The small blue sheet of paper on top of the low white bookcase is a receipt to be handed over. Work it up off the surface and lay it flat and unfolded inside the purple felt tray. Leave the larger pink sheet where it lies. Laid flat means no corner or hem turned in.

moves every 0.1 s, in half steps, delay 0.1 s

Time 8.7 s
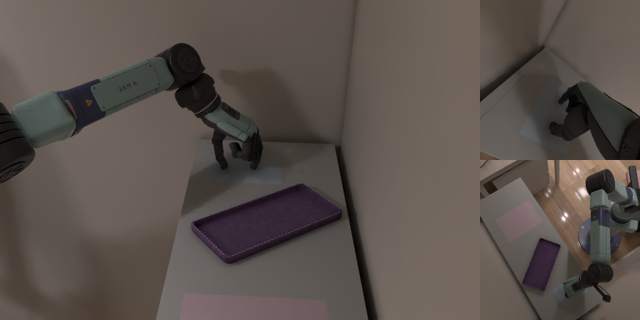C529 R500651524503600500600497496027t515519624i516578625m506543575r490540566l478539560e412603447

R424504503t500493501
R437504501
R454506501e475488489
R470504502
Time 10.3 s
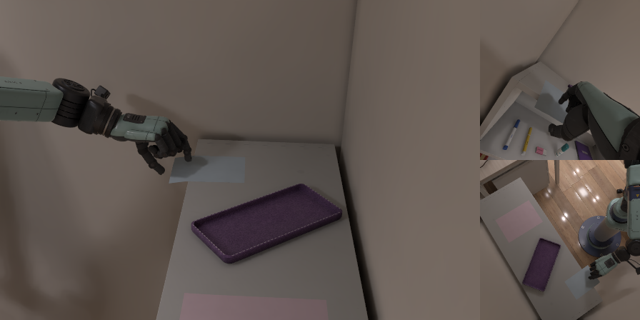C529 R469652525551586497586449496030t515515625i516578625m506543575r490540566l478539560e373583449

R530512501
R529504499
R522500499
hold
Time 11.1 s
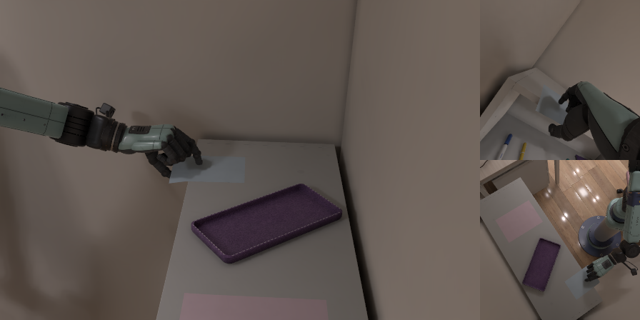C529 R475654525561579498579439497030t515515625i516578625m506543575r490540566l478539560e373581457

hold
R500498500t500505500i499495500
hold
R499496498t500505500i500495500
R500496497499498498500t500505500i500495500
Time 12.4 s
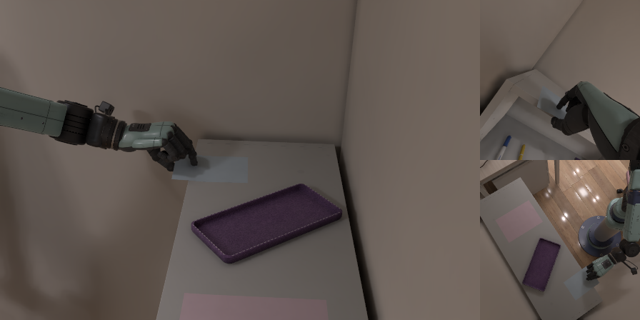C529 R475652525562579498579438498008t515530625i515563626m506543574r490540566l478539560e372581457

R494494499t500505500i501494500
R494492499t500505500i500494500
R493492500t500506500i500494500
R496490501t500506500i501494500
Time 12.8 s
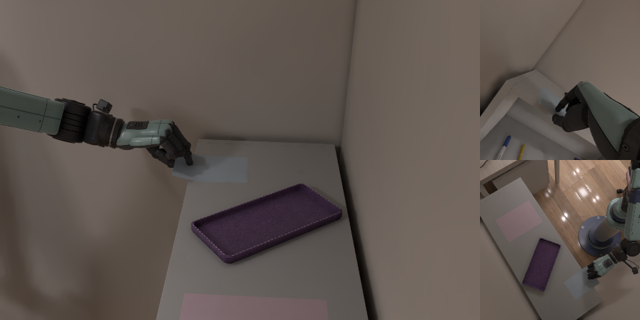C529 R474651525562579498579438499000t515536625i516556626m506543575r490540566l478539560e370581457

R494492502t500506500i501494499
R496492501t500507499i501493498
hold
Rt500505498i500495498
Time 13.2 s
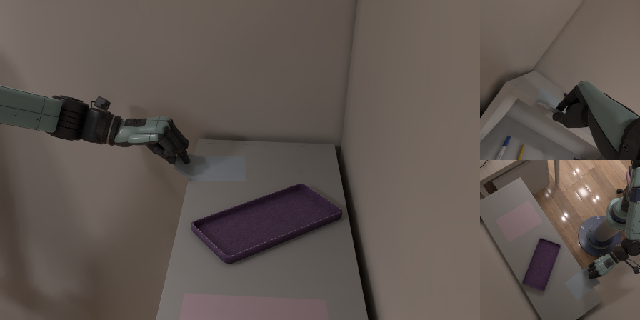C529 R473650525562579498579438499000t515539626i516553626m506543575r490540566l478539560e369581456

Rt500506498i501494498m500500498r500500498l501500498
Rm500500497r500500497
Rl500500498
Rm500500498r500501498
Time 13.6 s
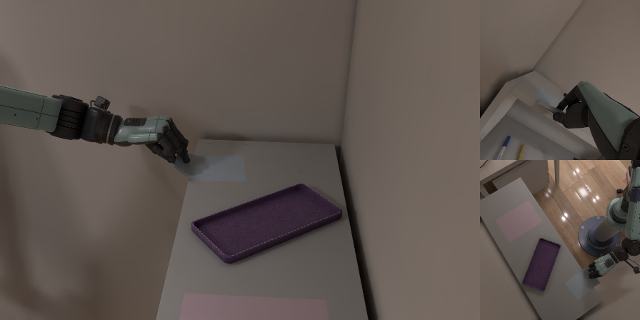C529 R473650525562579498579438499000t515540625i516554626m506543572r490540564l479539558e369581456

Rl500500499
Rm500500499
R502492499
R502476499
R504452499
R509428499
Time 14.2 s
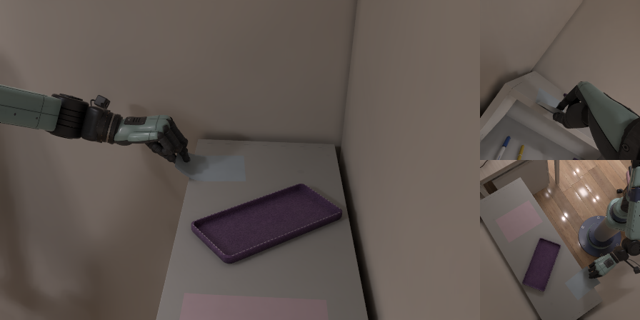C529 R473649525562579498579438499000t515540625i516554626m506543571r490541563l479539557e368581455

R516406498
R524388495503500500500
R536378491504496499500
R550378481507492500500
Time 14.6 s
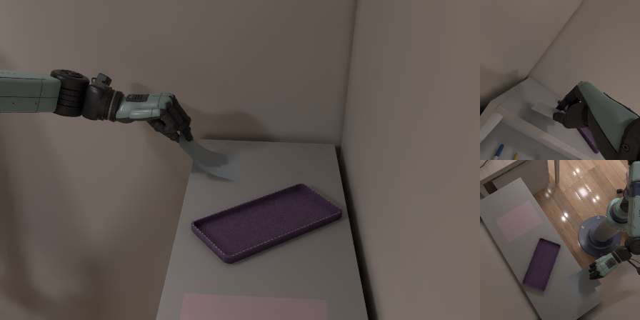C529 R475635525561579498579439498000t515540625i516554626m506543571r490541563l479539557e368583448

R567390466507484500500
R584410452510478500500
R598434437510472500500
R605456427511470502500
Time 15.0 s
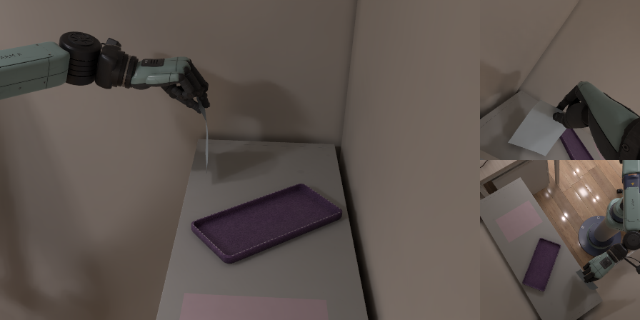C529 R485616520561579506579439502000t515540625i516554626m506543571r490541563l479539557e372587439

R608474417508468501500
R609488412506466501500e587598405
R607500406504466499500e597616405
R606508404502466499500e603632414
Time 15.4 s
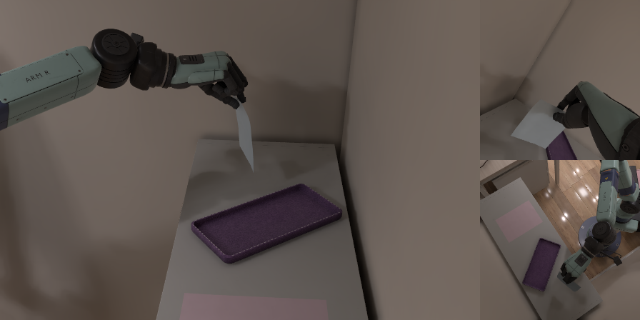C529 R502610508557579521579440513000t515540625i516554626m506543571r490541563l479539557e384598425

R598512410500470497500e598630434
R586514418500476497500e586618455
R571514431499482498500e570596474
R556512445499486498500
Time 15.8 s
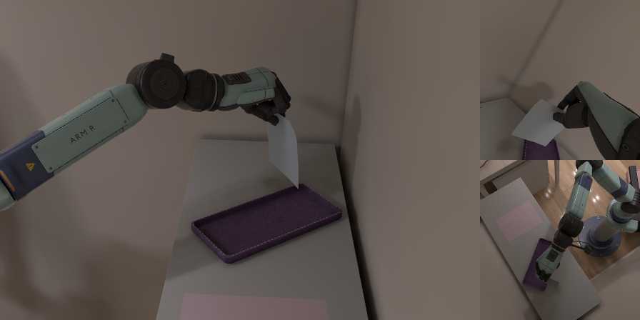C529 R519611494553579531575439526000t515540625i516554626m506543571r490541563l479539557e400619413

R541510461
R526506474
R513502488500498500500
R507500493
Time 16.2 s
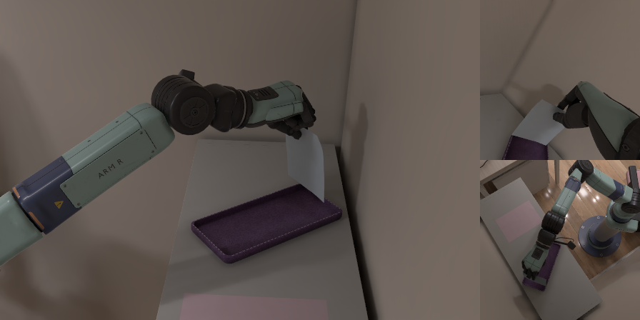C529 R527613486551579534573439531000t515540625i516554626m506543571r490541563l479539557e408629411

hold
hold
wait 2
R502506503499498498500
R504512505498498497500
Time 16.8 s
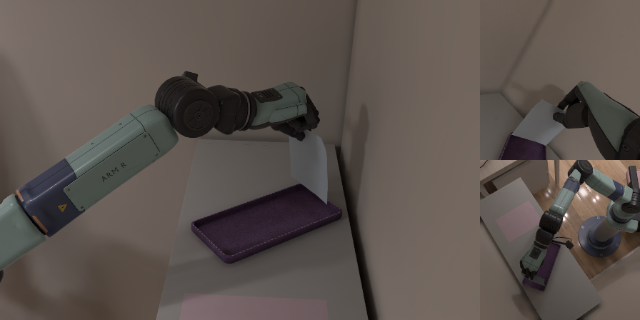C529 R528613485551579534573439531000t515540625i516554626m506543571r490541563l479539557e408630411

R507518507495496496500
R507518507
R504524505496498498500
R498530501
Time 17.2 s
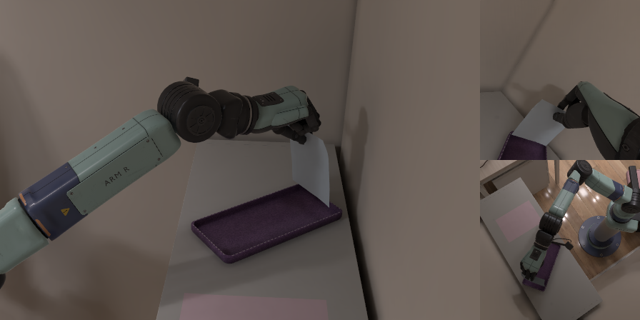C529 R529615486552579534572439533000t515540625i516554626m506543571r490541563l479539557e409631411

R487532492
R476532483e475516471
R459532470e461520459
R447534464e449522453
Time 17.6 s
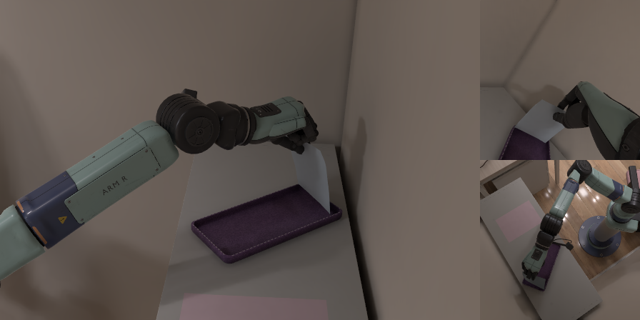C529 R527620485552579533571438534000t515540625i516554626m506543571r490541563l479539557e407633409

R441538459e439522450
R440542462e438524451
R443552462
R448558466
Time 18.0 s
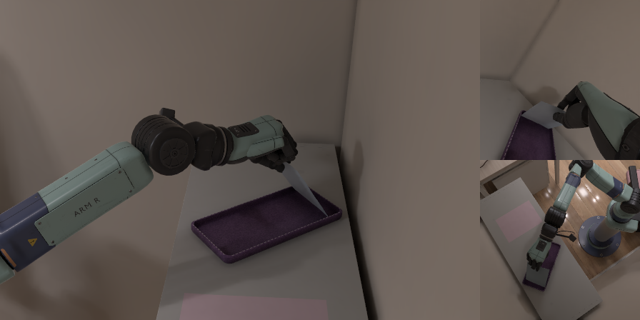C529 R518626479552578533571438534000t515540625i516554626m506543571r490541563l479539557e398636401

R453564469
R461568474
R469564478e463534472
R477558485e472532478
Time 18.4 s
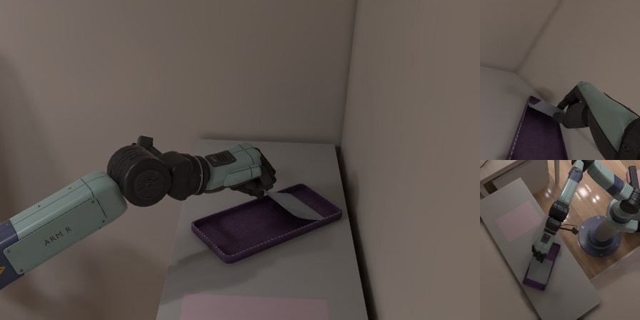C529 R510636474552578533571438534000t515540625i516554626m506543571r490541563l479539557e388641394

R485546489
R491534494
R495522496
R497512500
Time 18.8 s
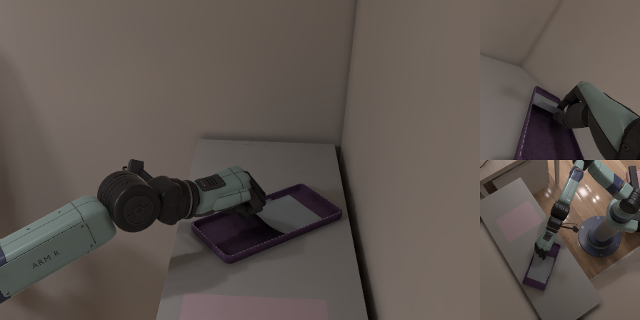C529 R507645472552579533571438534000t515540625i516554626m506543571r490541563l479539557e384645391

R499506498
hold
hold
hold
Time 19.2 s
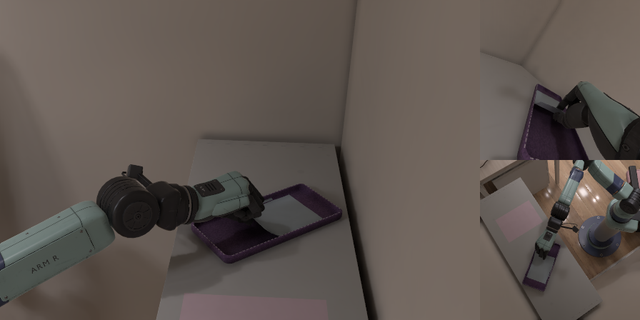C529 R507647471552579533571438534000t515540625i516554626m506543571r490541563l479539557e384646391

R498494501
R497486500t500497500i500502501
R496480498498500501500t500481500i499519501m500500502r500500502l500500502
R495478496498500504500t501471500i499527500m500500503
R491474494496500505500t500474499m500500503
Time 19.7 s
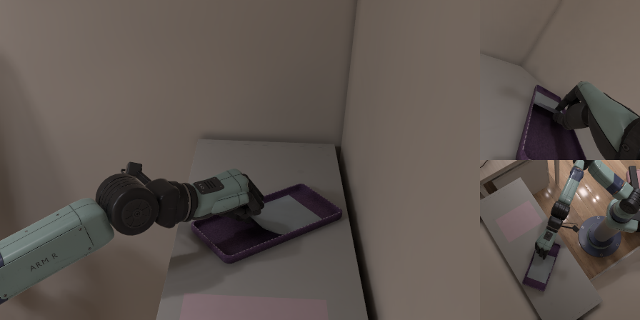C529 R506645471552579533571439534000t515535625i516558627m506543571r490541563l479539557e384645391

R490468493494500509500i499516498r500500502l500500501
R486452491493500510500t500494499e503476510
R485436489491500514500i500504499r500499501
R482416488491500514500
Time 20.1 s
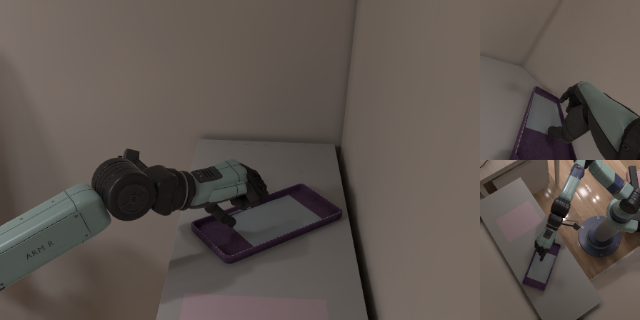C529 R504640470548582531574443536038t515510624i515583625m506543574r490541566l478539559e384642392

R482402488489500515500
R483396490491500514500e512444531
R484402492491500511500
R488422494494500509500
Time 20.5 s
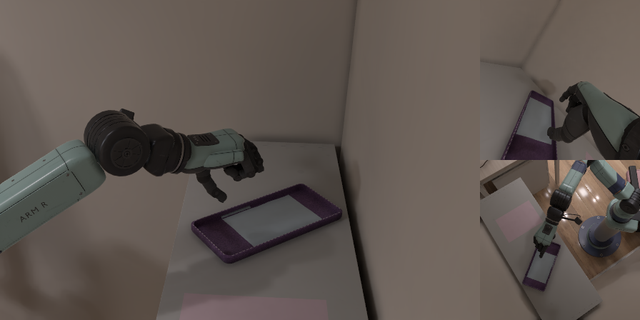C529 R501625468542587526578451539040t515509624i515585625m506543574r490540566l478539559e385633396

R491444494
R495466496498500504500
hold
R500494500
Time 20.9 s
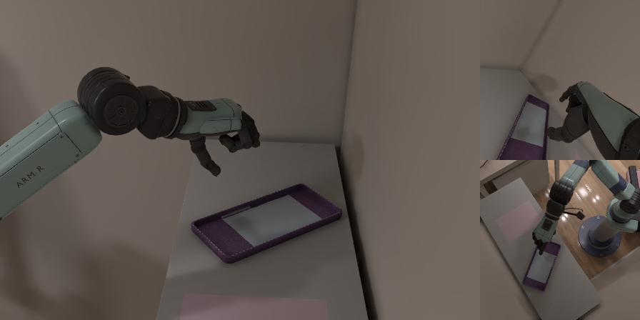C529 R499614467538590523580456540040t515509624i515585625m506543574r490540566l478539559e386627400

hold
hold
hold
hold
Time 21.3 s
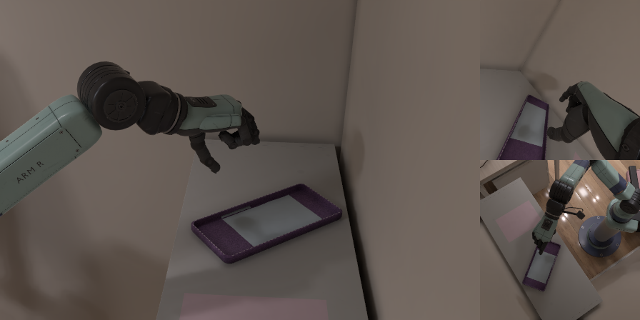C529 R499614467537590523580456540040t515509624i515585625m506543574r490540566l478539559e386626400

hold
hold
hold
hold
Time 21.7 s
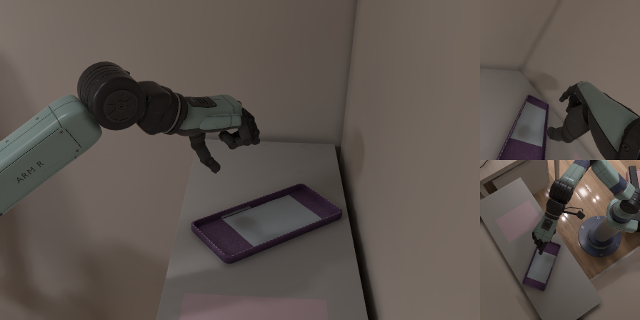C529 R499614467537590523580456540040t515509624i515585625m506543574r490540566l478539559e386626400

hold
hold
hold
hold
